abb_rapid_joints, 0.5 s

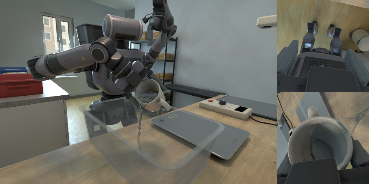R joints 84 50 -70 80 109 -63 51, 588 -219 170, 37 63 -68, -27 -62 -73, 82. L joints 147 13 -102 79 144 -103 66, 338 50 372, 0 0 -100, 0 -100 0, 94. Torso joints 357. Camera 889 -540 292, -74 63 -23, 64 76 4
T_ROB_R: MoveAbsJ [84.1,50.1,-70.3,80.1,108.5,-63.4,51.1], vmax, fine, tool0;
T_ROB_R: g_MoveTo 82.0;
T_ROB_L: MoveAbsJ [146.8,12.9,-102.2,78.9,143.9,-102.9,66.2], vmax, fine, tool0;
T_ROB_L: g_MoveTo 94.0;
Set_torso [357.2];

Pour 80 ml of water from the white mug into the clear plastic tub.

T_ROB_R: MoveAbsJ [83.3,50.3,-69.1,79.3,110.8,-63.4,50.7], vmax, fine, tool0;
T_ROB_R: g_MoveTo 71.8;
T_ROB_L: MoveAbsJ [146.8,13.0,-102.2,79.0,143.9,-102.8,66.2], vmax, fine, tool0;
